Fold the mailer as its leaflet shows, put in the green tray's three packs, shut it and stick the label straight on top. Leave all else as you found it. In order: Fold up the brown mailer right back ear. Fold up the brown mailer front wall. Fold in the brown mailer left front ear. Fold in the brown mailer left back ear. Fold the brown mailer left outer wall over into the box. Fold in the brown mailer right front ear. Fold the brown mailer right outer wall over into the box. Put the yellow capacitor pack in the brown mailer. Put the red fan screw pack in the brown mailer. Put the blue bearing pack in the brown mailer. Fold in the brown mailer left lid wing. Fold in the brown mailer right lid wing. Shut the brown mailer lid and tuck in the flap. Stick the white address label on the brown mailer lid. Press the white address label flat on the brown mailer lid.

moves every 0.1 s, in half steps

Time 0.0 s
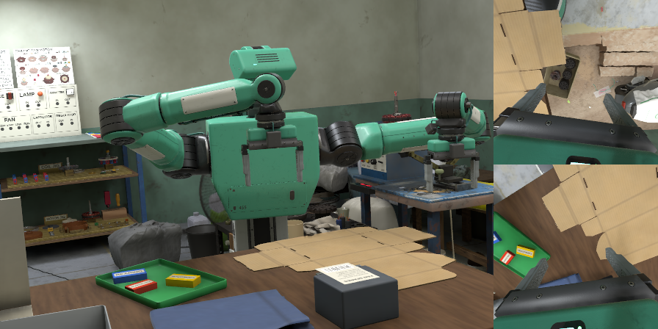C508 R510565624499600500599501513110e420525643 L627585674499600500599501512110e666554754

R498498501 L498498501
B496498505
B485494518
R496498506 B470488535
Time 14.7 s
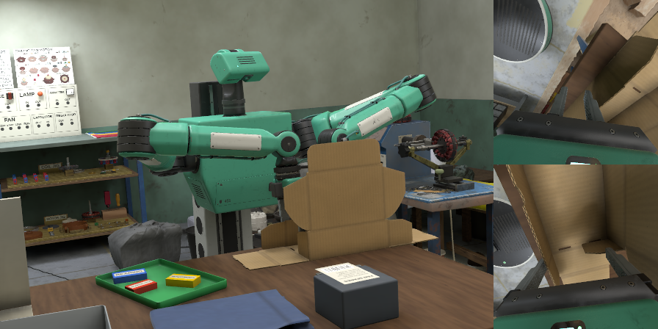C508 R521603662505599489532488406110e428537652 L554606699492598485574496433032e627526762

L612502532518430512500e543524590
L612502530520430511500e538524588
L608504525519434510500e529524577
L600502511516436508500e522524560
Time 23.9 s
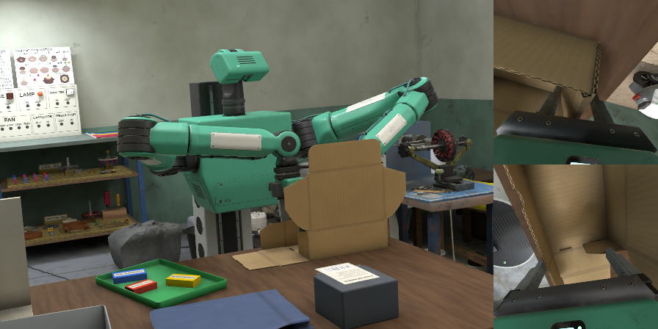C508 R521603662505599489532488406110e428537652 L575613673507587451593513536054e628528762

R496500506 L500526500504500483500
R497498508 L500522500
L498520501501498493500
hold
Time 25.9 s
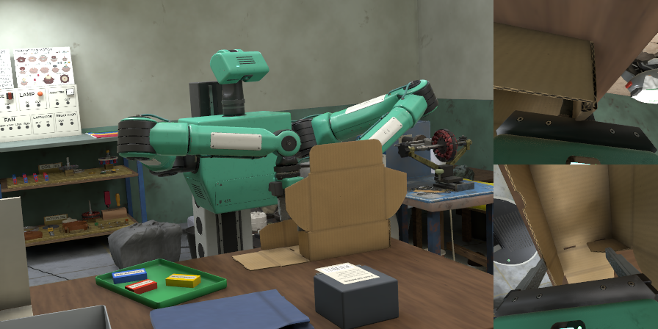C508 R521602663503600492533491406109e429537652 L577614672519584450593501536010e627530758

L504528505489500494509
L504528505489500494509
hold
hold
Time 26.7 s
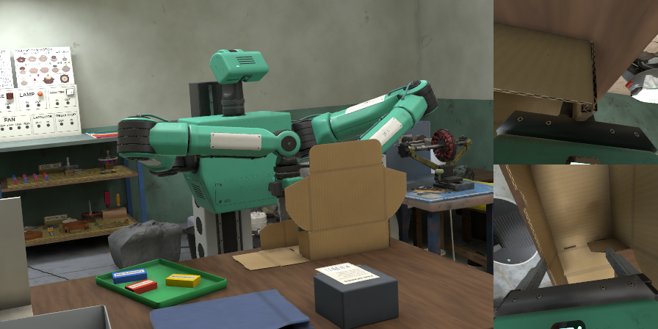C508 R521602663503600492533492406110e428537652 L577614672519584449593501536010e627530759

hold
hold
hold
hold
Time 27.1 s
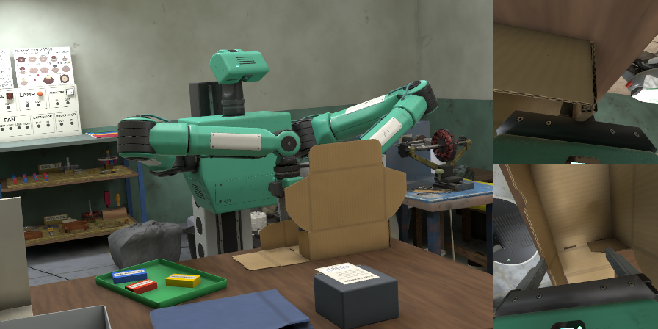C508 R521602663503600492533492406110e428537652 L577614672519584449593501536010e627530759

hold
hold
hold
hold
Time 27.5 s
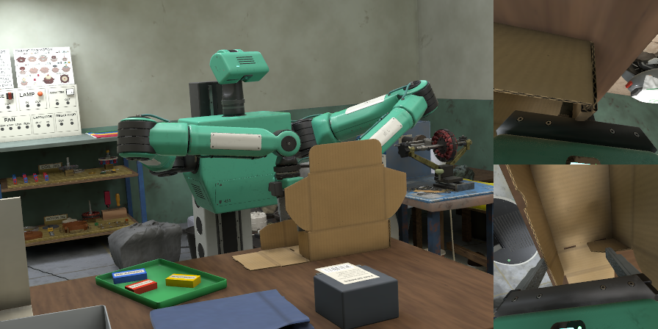C508 R521602663503600492533492406110e428537652 L577614672519584450593501536010e627530759

R499464503501500502460 L506524504493500488514
R491434510502494499460 L509516501497500482500
R461444527503474497460 L508514499495500483500
R428482545506454493460e415504504
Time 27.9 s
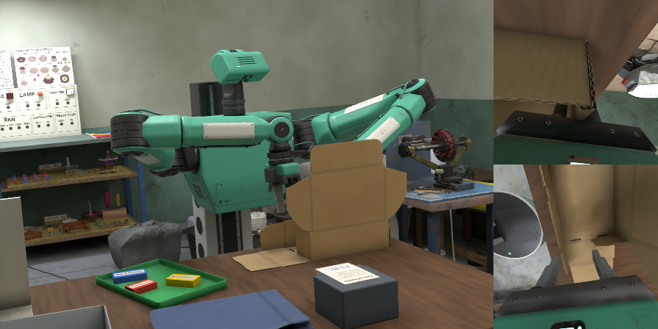C508 R515593667505600494544493411051e424534653 L578614672524584452593493535024e625529756

R410504554509444490471
R410514554509442490500
R424534546508452493500
R448552530506464493500
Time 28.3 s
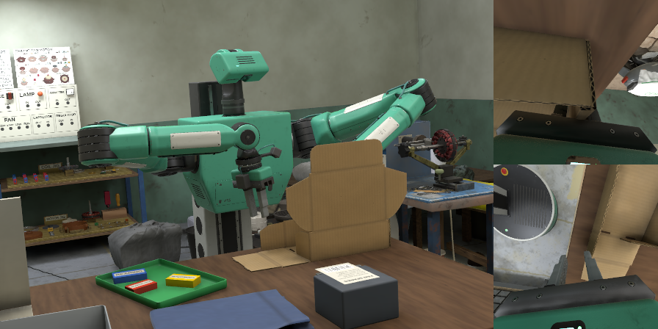C508 R498598677513599503573493432032e403540655 L578614672525584451593493535024e625529756

R478560505503480497500
R501556480502490499500
R516536455498476496500e505524496
R524514438495456489500e497514499
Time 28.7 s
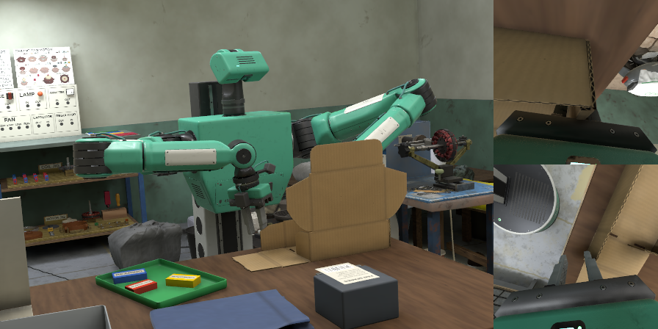C508 R499607671515599506583491446032e399547655 L578614672525584451593493535024e625529756

R537500437492444486500
R547500446492440486500
R556500462491438484500
R557500475489440485500
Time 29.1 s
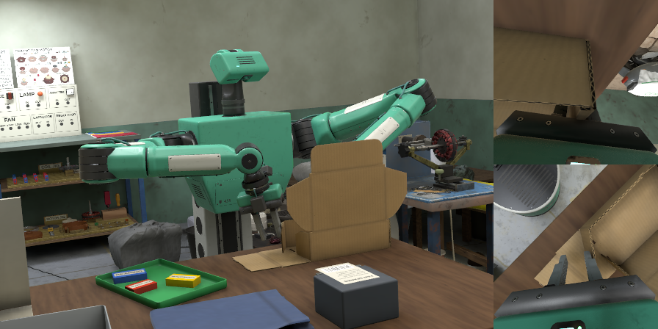C508 R508608661522597509597479487032e403551653 L578614672525584451593493535024e625529756

R559500491487442484500
R560500504487442484500
R557502522488448486500
R553502539489458489500e546504492
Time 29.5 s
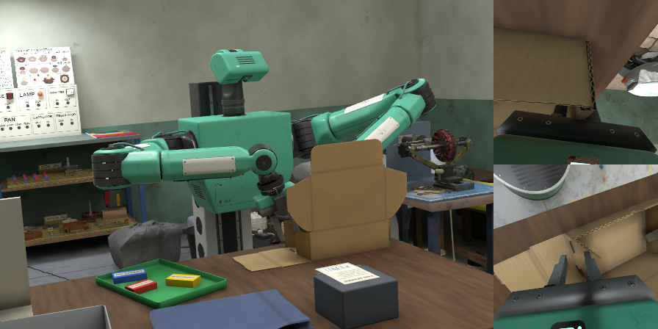C508 R520608663528595511592470527032e412554651 L578614672525584451593493535024e625529756

R539502553493476494500e541498494
R523502557e526496496
R510502539
hold
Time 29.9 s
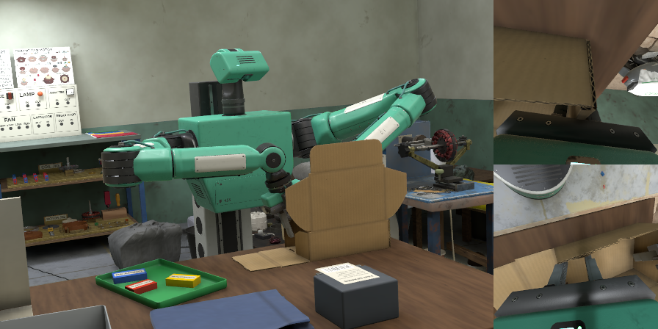C508 R525608672529595511589469534032e418553650 L578614672525583451593493535024e625528756

hold
R501500502
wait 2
R479500465503510503522
R452498431503516507500
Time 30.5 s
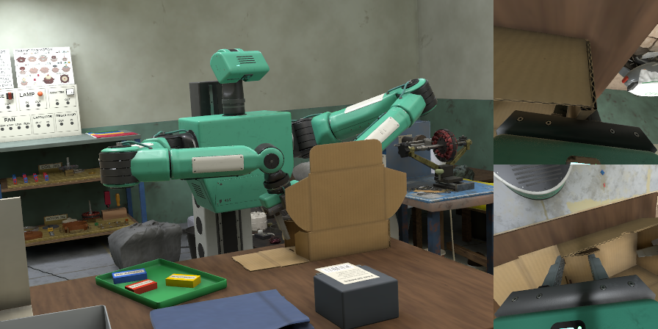C508 R522608667528595511591470529054e416553650 L578614672524584451593493535024e625529756

R425498423497508514500
R411500435491496521500
R404504444488488522500e451482513
R403508449489488522500e448484515
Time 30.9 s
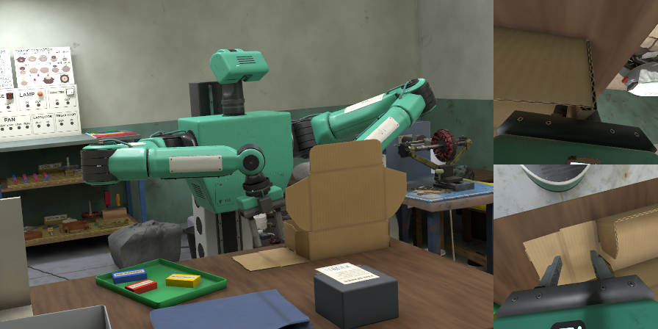C508 R503609654515599506593484533054e404551653 L578614672525584451593493535024e625529756

R403510449490494519500e449492517
R404510446494498518500e445498518
R406512445493500516500e446502520
R412514448495500515500e454500519
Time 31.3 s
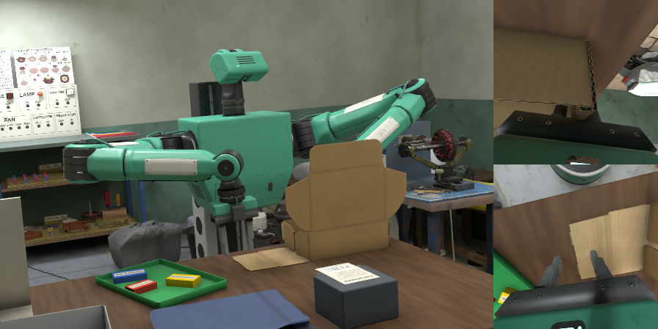C508 R486611644504600502593495535054e392550657 L578614672525584451593493535024e625529756

R437526463496500510500e469508513
R465534478497500508500
R488536492
R502526499
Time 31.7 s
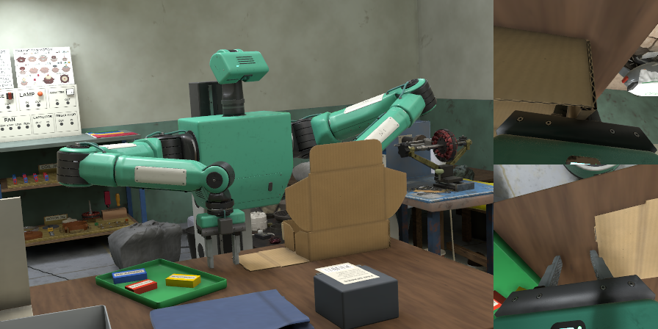C508 R476617638498600500594502535054e387553659 L578614672524584451593493535024e625529756

R513514505
R516504508
R516498508
R511490506
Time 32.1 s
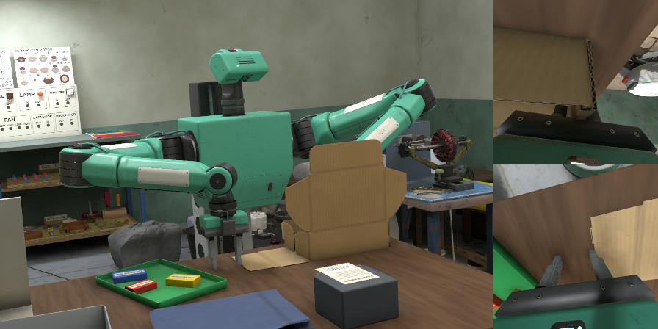C508 R478618639498600499594502535053e389553658 L578614672524584451593493535024e625529756

R511474506
R516456507
R523450510
R529452512
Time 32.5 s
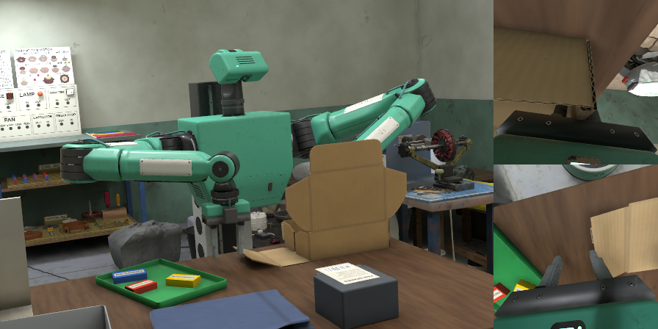C508 R480610639497600499594503535053e390550658 L578614672524583451593494535024e626529756

R537456515
R540462518
R542476517501500493500
R539492516504500488500
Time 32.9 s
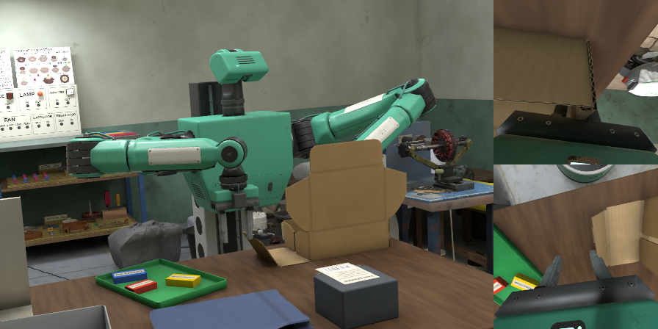C508 R485603642499600499594501535053e395547656 L578614672524583451593494535024e625529756

R526518511511500474500e483520505
R516532507516500461500
R514530507519500451500
R525516509518500449500
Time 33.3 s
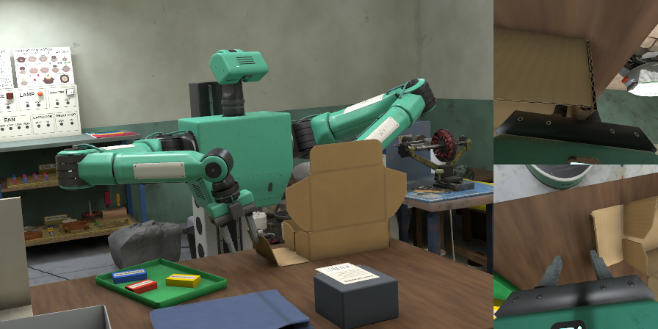C508 R491608644528595511589469533054e387554659 L578614672525584451593493535024e625529756

R541490516515500457500
R556470520511500468500
R564464525506500482500
R564466525503500492500e546488479
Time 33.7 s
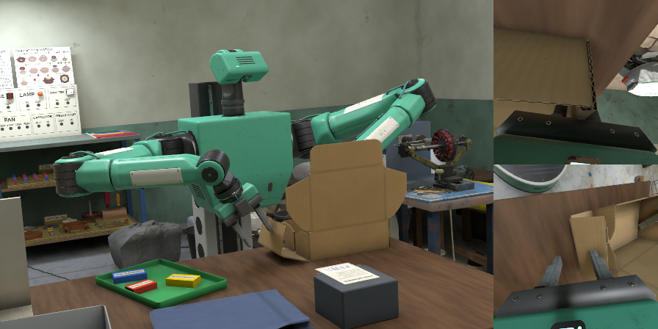C508 R502603648546587518581450531054e385559660 L578614672525584451593493535024e626529756

R564470525e551484477
R566478525e556486477
R567490527e560492478
R567498527e561496479
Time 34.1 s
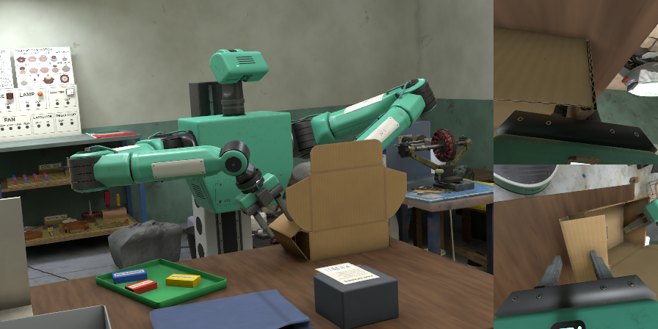C508 R515599653547586518581450531054e396556655 L578614672524584451593493535024e625529756

R567504527e562496481
R562516524498500501500
R545522514491504504500
R526524505484506509500
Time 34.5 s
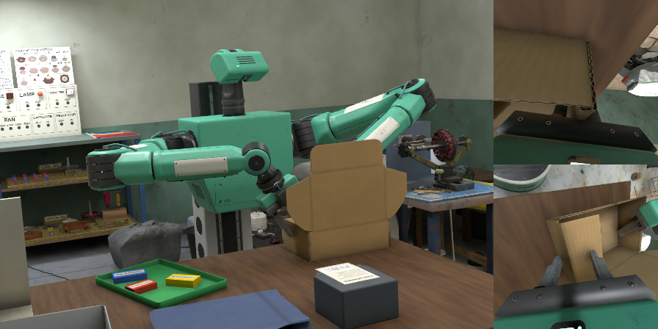C508 R526602657546588513582452531054e408555652 L578614672525584451593493535024e625529756

R512524497477508514500
R509526496472510516500
R506526493470510510500
R505528491469510504500
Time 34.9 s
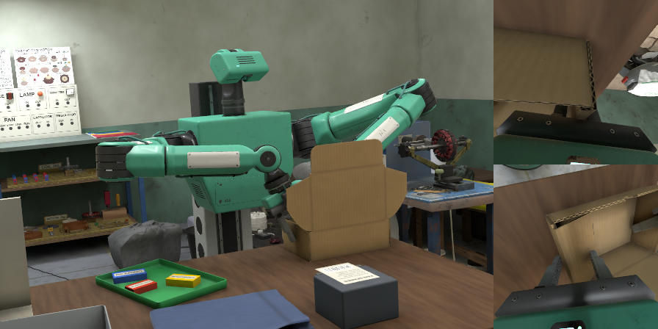C508 R528607656539592492588466534054e414550651 L578614672525583451593493535024e625529756

R501528487467510505500
R497520486464510508500
R491516484463508509500
R489516485464506508500
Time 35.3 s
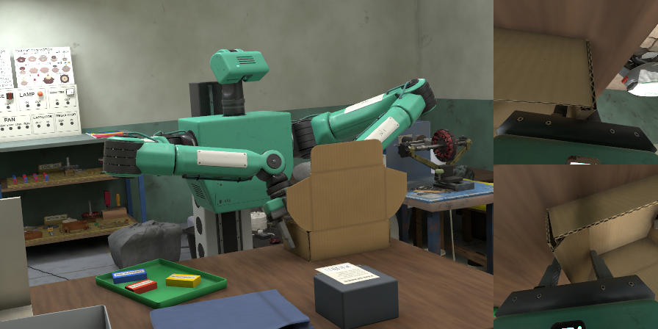C508 R527611653533588467591479535054e419547651 L578614672525584451593493535024e625529756

R491520489474504511500
R496524495484502513500
R499526498491502515500
R500528500493502514500e534494499
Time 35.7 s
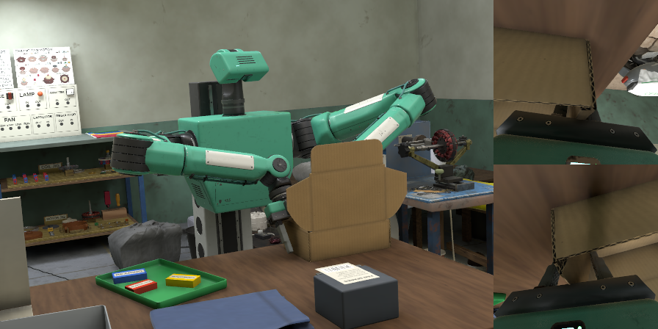C508 R525614651525587457593491536054e425546650 L578614672525583451593493535024e625529756

R501530502496500510500e528498499
R503528501496500506500e519506499
R502524499e514514498
hold
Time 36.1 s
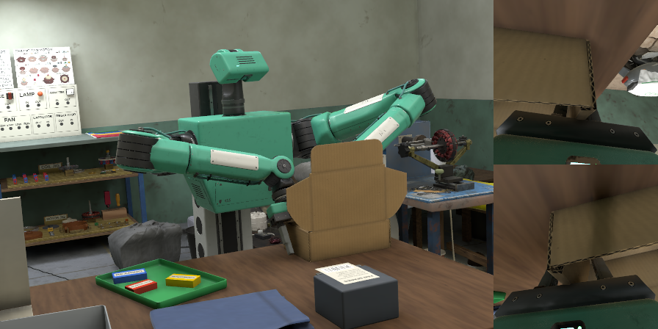C508 R526615652522588457593494536054e428545650 L578614672525584451593493535024e625529756

hold
hold
hold
hold
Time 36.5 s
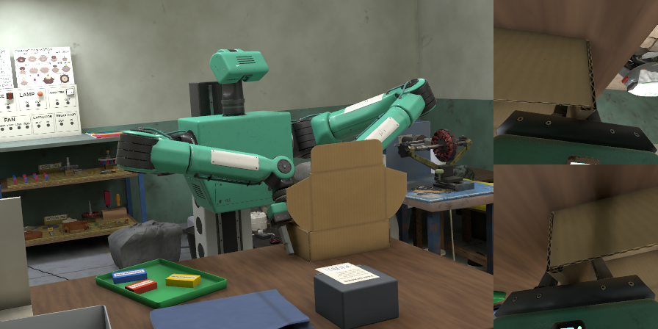C508 R526615652522588457593495536054e428545650 L578614672525584451593493535024e625529756

hold
R493506499493500503460
R488496496492498507460
R491496499492498506460
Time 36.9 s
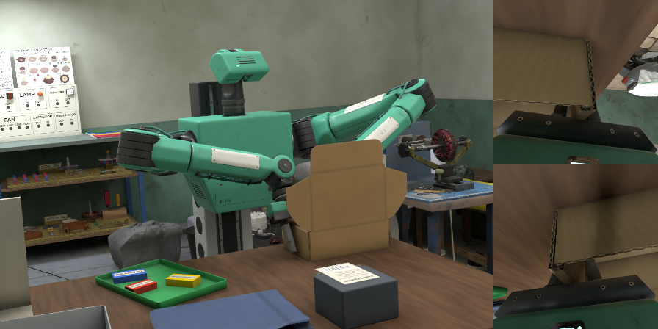C508 R525614652519587455593499537021e428544651 L578614672525584451593493535024e625529756

R495500498492500501469
R500516494487500495500
R505528491479498491500
R504532490479498491500
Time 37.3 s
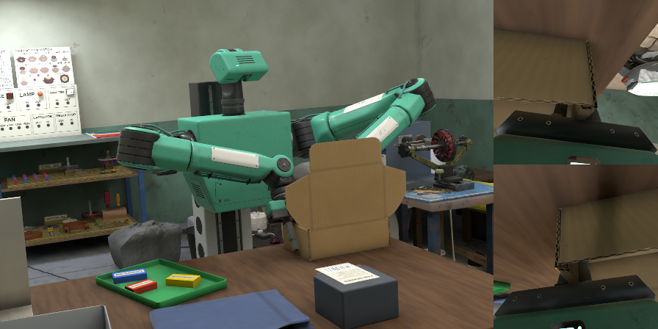C508 R524614651519585451593500537009e429543651 L578614673525583451593493535024e625529756

hold
hold
hold
R503532492482500492509
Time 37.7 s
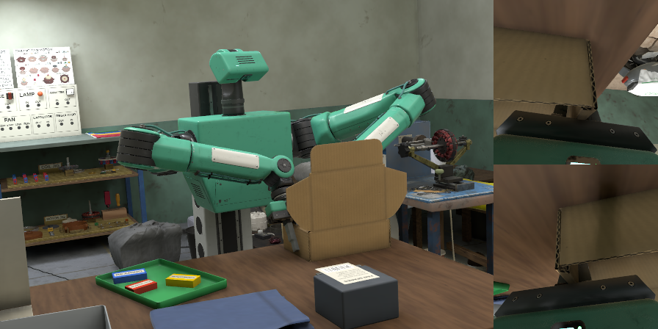C508 R524614651519586452593500537009e429543651 L578614672525583451593493535024e625529756

R503534492
R502532495486500493509
R502532495
R502532495487500495509
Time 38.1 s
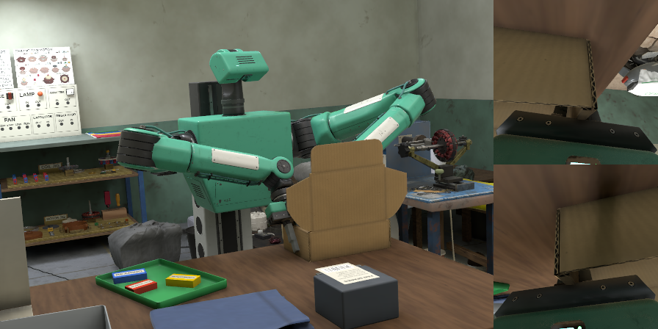C508 R524614651520584450593499537010e429544651 L578614672525583451593493535024e625529756

hold
hold
hold
R501494497492500497540 L503482503496498502497e503488514
R500456500497500499540 L502446506500498506496e502470527
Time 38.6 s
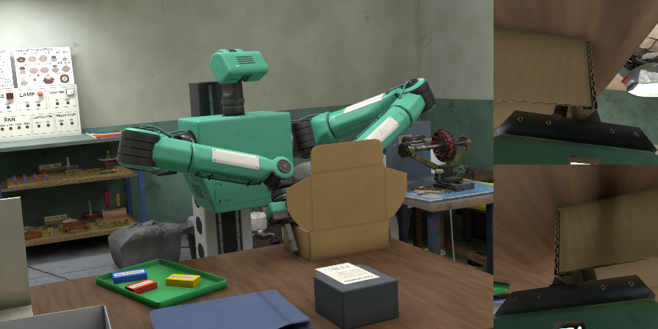C508 R524614651520584450593500537020e429543651 L578614672524584451593493535023e625528757

R501416502497500499525 L499414507500498506500e504460537
R495400509502502499500 L495408513502498510500e505462539
R484420502507518495500 L506428510505502524500
R473448492510538492500 L521452504506506541500
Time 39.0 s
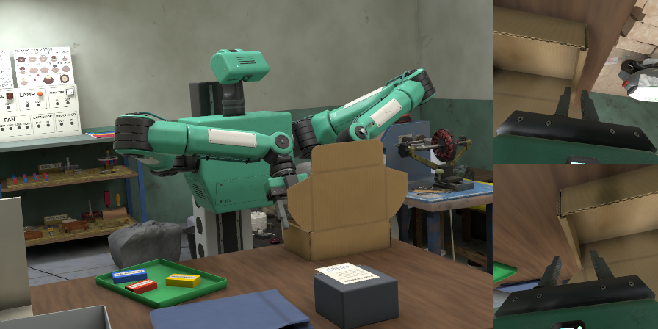C508 R524599651519586452594499535056e426534653 L578598674518587453593500536020e627521766

R466478486511552489500 L535478501506510552500
R459494484510560487500 L542492502504512557500
R454502482509564485500 L542496502505514559500
R451504481509564485500e478506500 L540496503505514560500
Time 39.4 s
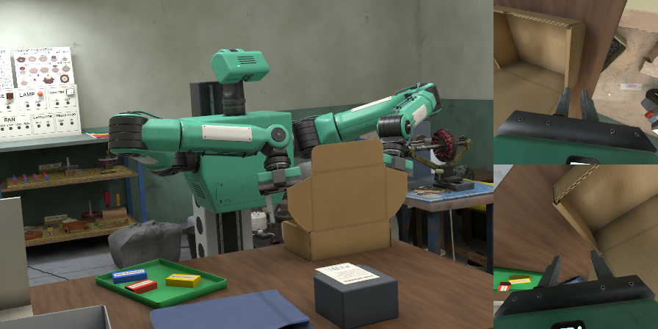C508 R516594648508588454599490497056e422534653 L585593674482589457589533530020e637534781

R450504477509564485500 L538494502505514560500
R446506474509564485500 L539492501505514559500
R443508471511564485500 L544488491504512557500e506556489
R439510467512564487500 L548484476502508551500e499542472
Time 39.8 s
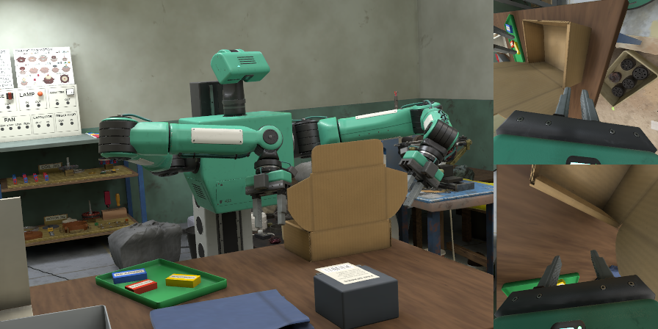C508 R505596642496591460582480446056e415536653 L596591674438570465567570523020e640548785

R431512459514564486500 L546476442495496526500
R422514452514562486500 L537474422490484497500
R414516442515562483500 L517478441491486489500
R410518439515562485500e433524515
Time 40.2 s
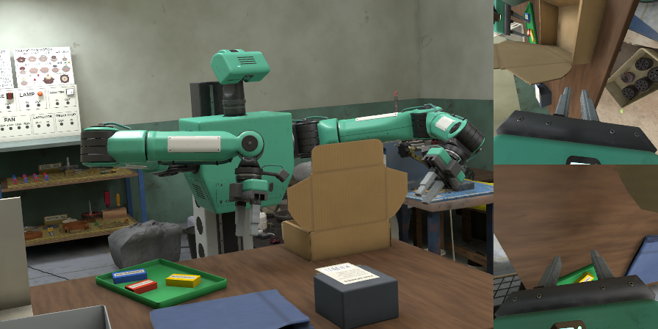C508 R489598632490596473547481414056e402542655 L604587661435563459559577523020e639550777

R410520438515562485500e436520518 L499498498499498498500
R411520435515562485500
R411520435515562485500
R411518435514562486500
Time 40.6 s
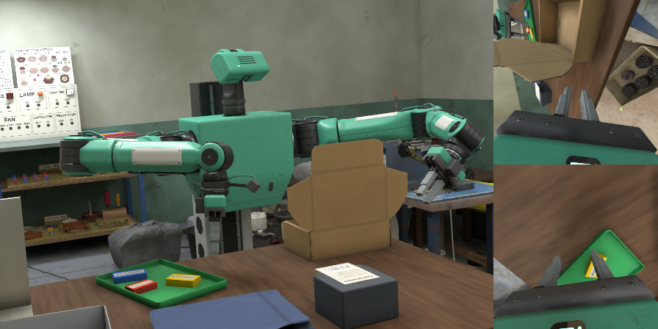C508 R470603618493599489501489401056e388547659 L604587661435563458560577524020e639550777

R411518437514562486500
R419516440514558486500
R447512461509536490500
R481502486
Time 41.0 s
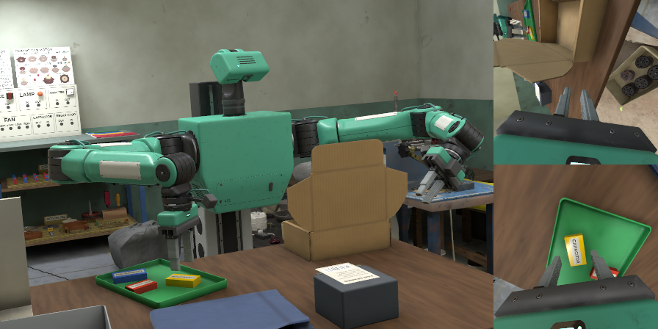C508 R455606606500600500463500407056e380551662 L604587661435564458560576524020e639550777

hold
hold
hold
hold
L497498503
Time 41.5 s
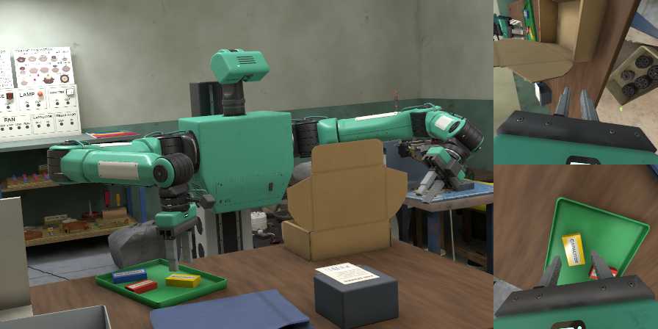C508 R455606606500600500463500407056e380551663 L604587661435564458560577524020e639550777

R502498504
hold
hold
hold
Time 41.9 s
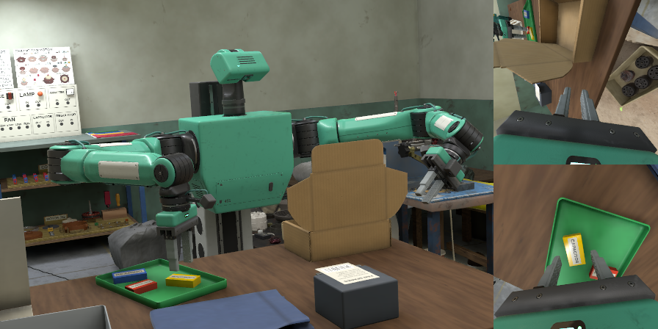C508 R455606606500600500463500407056e380551663 L604587661435564458560577524020e639550777

R500514504500500500497
R502528506500500500496
R502534506
R501530502500500500497
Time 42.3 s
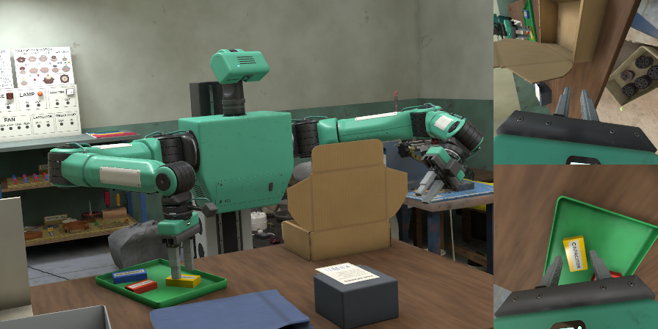C508 R455612607500600500464500407049e380553662 L604587661435564458560577524020e639550777

R499528503
R499524503500500500497e504500498
R499514503e504496498
R498504501498500501497e504498498
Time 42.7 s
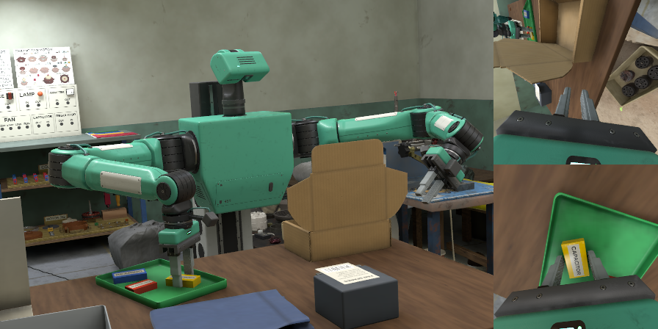C508 R455616607500600500464500407046e380553662 L604587661435564458560577524020e639550777

Re507504495
R499498503500500500497
hold
R501498502500500500497 L499500503
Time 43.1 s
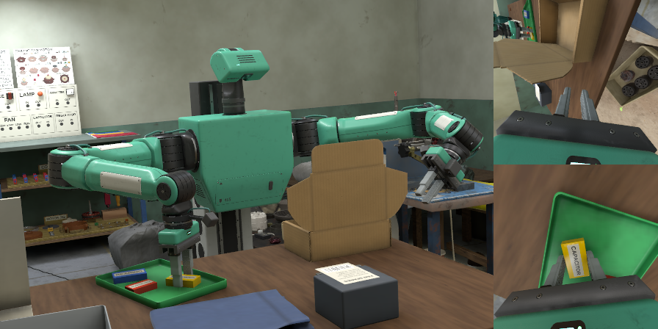C508 R455616607500600500464500407038e380554662 L604587661435564458560577524020e639549777

R500498500
R500498500500500500497
R499498503
hold
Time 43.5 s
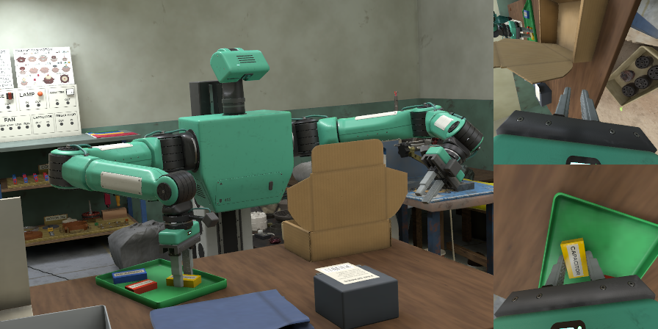C508 R455616607500600500464500407037e380554662 L604587661435564458560577524020e639549777

hold
hold
R504460505500498500500
R512426514500492500500
R537428539500472500500
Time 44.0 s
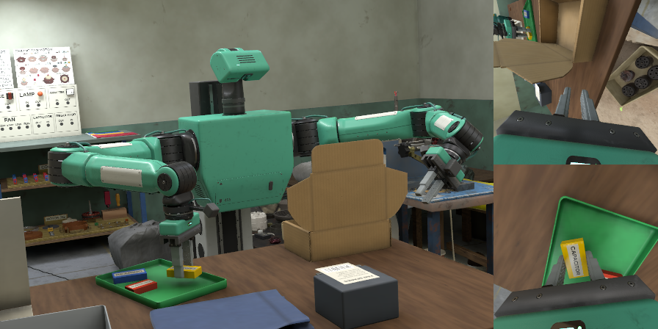C508 R456609608500600500466500406037e380551662 L604587661435564458560577524020e639549777

R561454564500454500500
R577470577500444500500
R578474580500442500500e539482484
R581476581500440500500
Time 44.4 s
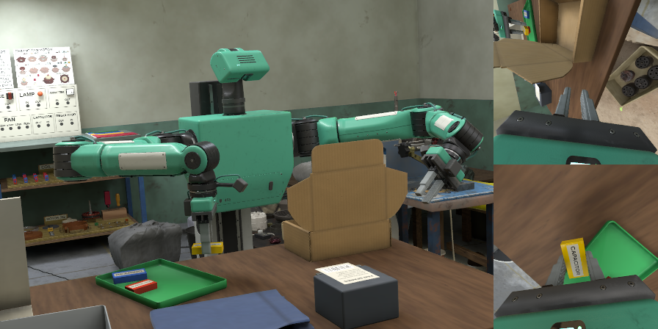C508 R471602623500600500503500400037e386548660 L604587661435564458560577524020e639549777

R578476580500442500500
R580476580502442499500
R581478577502440499500
R586480573502440499500e571486478
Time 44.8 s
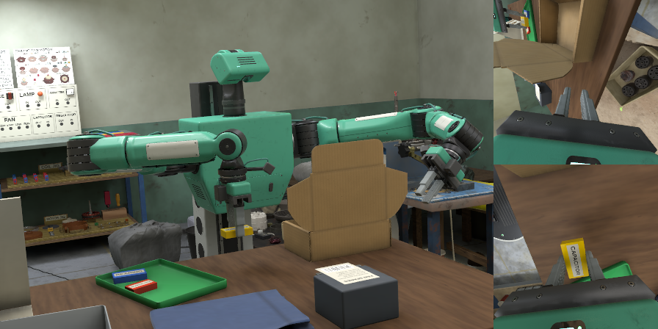C508 R488597639500600500544500410037e397545656 L604587661435564458560577524020e639550777

R590484567499440498500e582482479
R595488558499440498500
R600492554500440500500
R601494547502442499500
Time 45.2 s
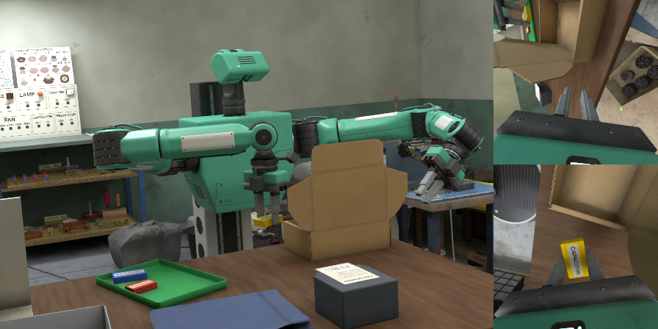C508 R505595650500600500575500434037e415542652 L604587661435564458560577524020e639550777

R603496546501442497500
R602496543499442498500
R604496544499442498500
R604496542500442500500e610500511
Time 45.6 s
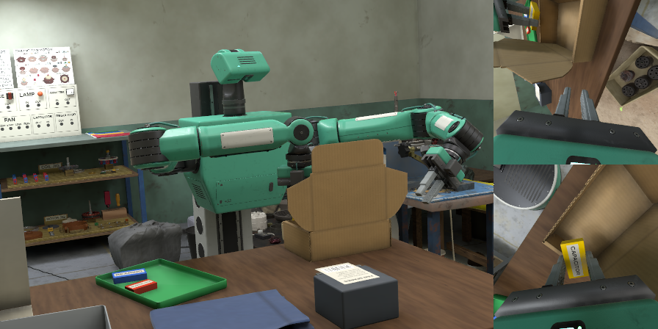C508 R530594660500600500597500476037e438543651 L604587661435564458560577524020e639550777

R604498542500442500500e609500518
R601498541499442498500e607504523
R599504542499444498500e602510527
R586526536499450498500
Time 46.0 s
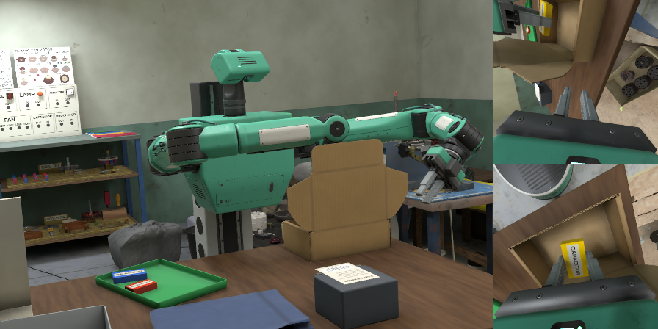C508 R552594669499600500598501518037e461543656 L604587661435564458560577524020e639550777

R568556528499460498500
R537582517499476498500
R513590505
R498576501
